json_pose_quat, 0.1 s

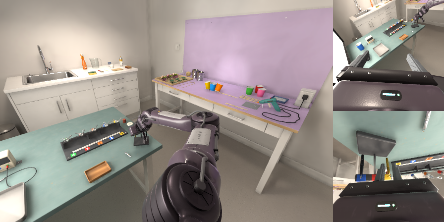R 396 -783 75, 49 -45 -75, 71 70 4, 20. L 470 65 380, 34 -86 -39, -92 -22 -32, 110. Camera 70 -92 632, 16 -87 -47, -98 -18 0
{"right": {"position": [0.396, -0.783, 0.075], "rotation": [0.335, 0.367, 0.860, -0.119], "gripper": 0.020}, "left": {"position": [0.470, 0.065, 0.380], "rotation": [0.225, 0.597, -0.583, 0.503], "gripper": 0.110}}

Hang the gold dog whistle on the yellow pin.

{"right": {"position": [0.394, -0.781, 0.075]}, "left": {"rotation": [0.225, 0.597, -0.583, 0.504]}}
